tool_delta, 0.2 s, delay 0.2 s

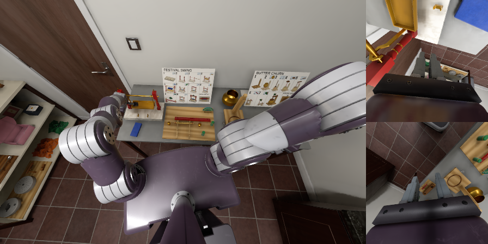R 417 580 165, -1 100 0, -73 -1 68, 40. L -439 754 500, -35 89 28, -13 25 -96, 15. Base. Camera 925, 0 89 46, 100 0 0

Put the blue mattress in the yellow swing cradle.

R500500500 L513519504488504467500 B500500500
